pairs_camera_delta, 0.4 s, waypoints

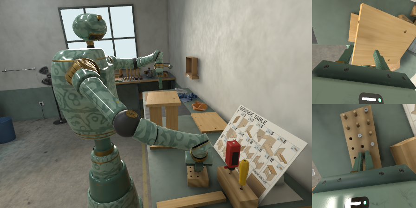R 193 302 813, 12 71 69, 99 -3 -14, 8. L 33 -121 1213, 10 99 4, -2 4 -100, 60. Base. Camera 1443, -7 -94 -32

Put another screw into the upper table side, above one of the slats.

R: position x=-1 y=-15 z=-5 grip=-8 | L: position x=+0 y=+0 z=+0 | base forward=+0 left=+0 turn_left=+0.0
